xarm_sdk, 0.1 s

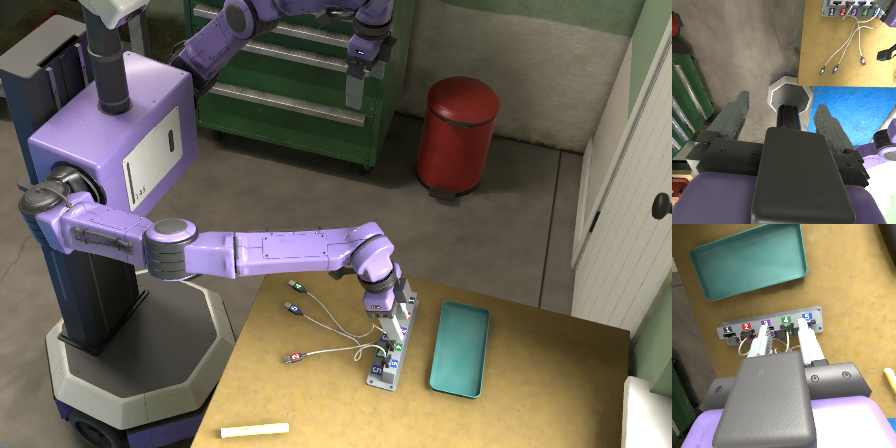R 729 -100 113, 36 7 -93, 17 -98 -1, 39. L 522 155 424, 0 0 -100, 0 -100 0, 94. Camera 959 -1033 1407, -25 63 -73, 90 43 6
right.set_servo_cartesian([729.5, -99.6, 112.9, -179.5, -21.6, 9.8])
right.set_gripper_position(352)
left.set_servo_cartesian([521.6, 155.2, 423.8, -180.0, 0.0, 0.0])
left.set_gripper_position(850)

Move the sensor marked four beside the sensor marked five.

right.set_servo_cartesian([712.9, -103.5, 154.7, -179.5, -21.5, 9.8])
right.set_gripper_position(713)
left.set_servo_cartesian([521.2, 155.0, 424.2, -180.0, -0.1, 0.0])
